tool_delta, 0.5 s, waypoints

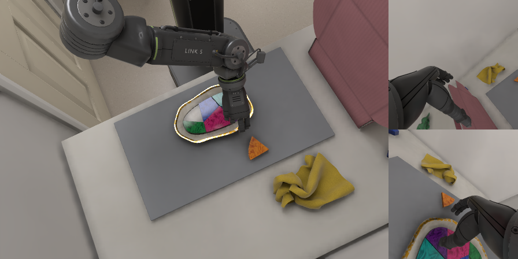R 49 751 247, 0 100 1, 19 1 -98, 60, tips 13 3 104, 19 75 105, 5 75 105, -8 34 55, -18 33 50. L 287 411 302, 0 100 0, -41 0 91, 81, tips 13 10 103, 18 -89 104, 3 -90 105, -11 -90 102, -24 -88 86. Base. Camera 813, -10 96 27, 100 10 0

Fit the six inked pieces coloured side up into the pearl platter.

R516549490520492423501t500499500i500500500m500500500r500500500l500500500 L501500500500500500500 B500500500
